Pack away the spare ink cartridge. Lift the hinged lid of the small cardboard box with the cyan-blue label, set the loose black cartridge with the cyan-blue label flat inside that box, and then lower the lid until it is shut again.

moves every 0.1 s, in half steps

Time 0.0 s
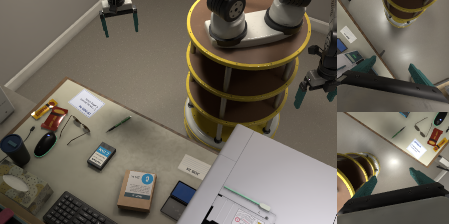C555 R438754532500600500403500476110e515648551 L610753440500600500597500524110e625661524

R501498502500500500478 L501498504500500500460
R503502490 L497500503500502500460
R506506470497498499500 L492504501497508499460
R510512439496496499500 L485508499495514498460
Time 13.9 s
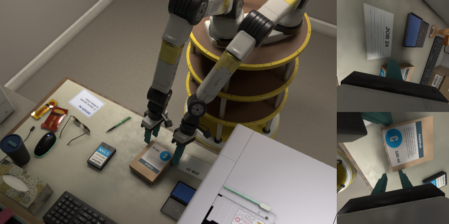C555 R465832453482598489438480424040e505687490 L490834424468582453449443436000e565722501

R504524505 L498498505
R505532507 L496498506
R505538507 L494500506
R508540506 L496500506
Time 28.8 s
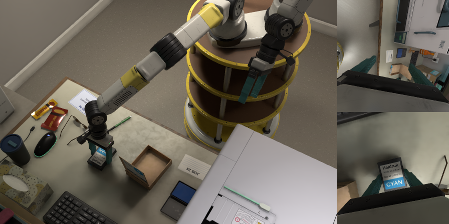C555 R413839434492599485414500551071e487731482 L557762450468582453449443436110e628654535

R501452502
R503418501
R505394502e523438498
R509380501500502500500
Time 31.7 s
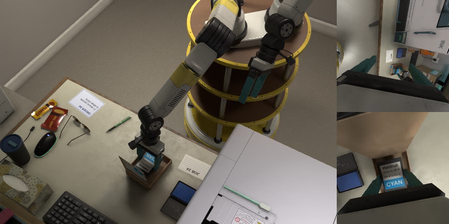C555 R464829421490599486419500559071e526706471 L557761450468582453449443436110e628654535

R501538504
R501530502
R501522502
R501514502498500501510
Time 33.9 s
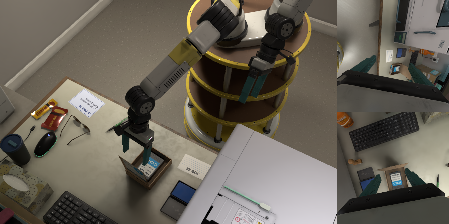C555 R455791407485597479419500558081e526695477 L557761450468582453449443436110e628654535

R448498431
R468538456
R489562487
R515550518
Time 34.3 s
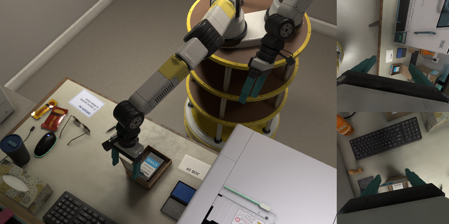C555 R447797397485597480419500559081e517709473 L557762450468582453449443436110e628654535

R532524544
R540506554e547452507
R538504554
R533506546
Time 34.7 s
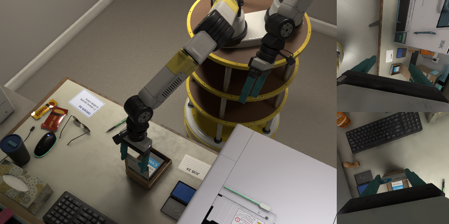C555 R454801407485597479419500558081e525699475 L557761450468582453449443436110e628654535

R529508541
R528512537
R525516536
R524518532
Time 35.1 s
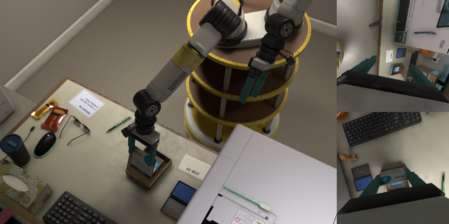C555 R460804415485597479419500558081e529693477 L557761450468582453449443436110e628654535

R521520531
R521520529
R520522527
R517524524
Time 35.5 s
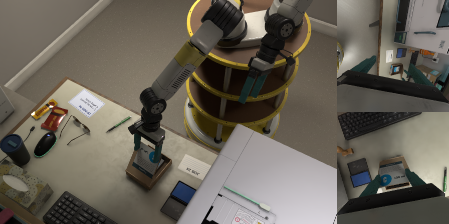C555 R464809421485597479419500558081e530690479 L557761450468582453449443436110e628654535

R514526523
R514526521
R513526519
R512526517
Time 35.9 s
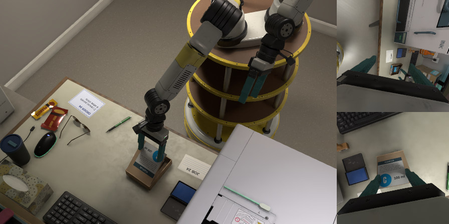C555 R467815425485597479419500558081e530690479 L557761450468582453449443436110e628654535

R509524514
R508524512
R508524510
R508522510
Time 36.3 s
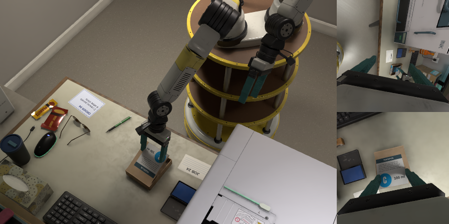C555 R469821427485597479419500559081e528691478 L557761450468582453449443436110e628654535

R505522509e501516491
R505520507
R504518505
R504516505
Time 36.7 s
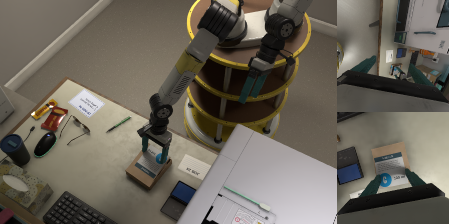C555 R470826428485597479419500559081e527694477 L557761450468582453449443436110e628654535

R504516505
R501514504
R501512502
R501510502
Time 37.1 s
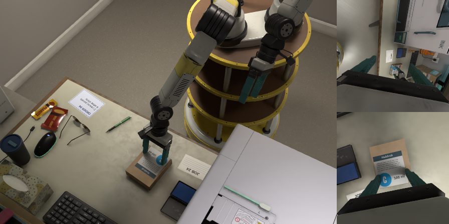C555 R470830428485597479419500559081e525696476 L557761450468582453449443436110e628654535

R501508502
R501504502
hold
hold
R500502500
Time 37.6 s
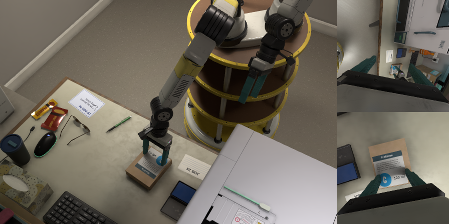C555 R470831429485597479419500559081e525697476 L557761450468582453449443436110e628654535

R498504494
R490504482500492500500
R484504472500484500500
R478504463498476501500
